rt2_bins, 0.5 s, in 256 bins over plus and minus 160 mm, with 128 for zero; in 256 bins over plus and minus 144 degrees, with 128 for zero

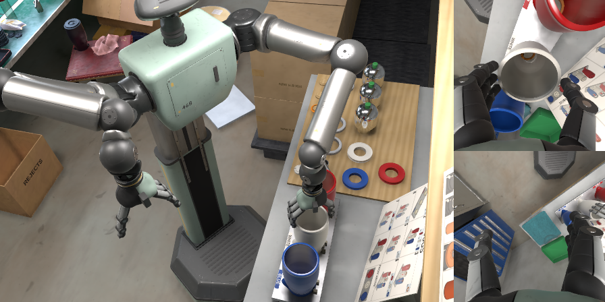R 384 -352 1367, -1 0 -100, 0 100 0, 126, tips 0 -75 145, 23 74 147, 0 74 147, -23 74 147. L 502 97 1002, 0 -1 -100, 55 84 0, 110, tips 0 65 145, 23 -59 146, 0 -63 147, -23 -59 147. Base. Camera 1048 -482 2300, -56 32 -76, 62 78 -12

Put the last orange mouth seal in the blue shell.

0 128 128 128 128 128 128 0 128 128 128 128 128 128 128 128 128 128 128 128 128 128 135 128 128 128 0 128 135 127 128 119 128 128 121 128 128 119 128 128 128 128
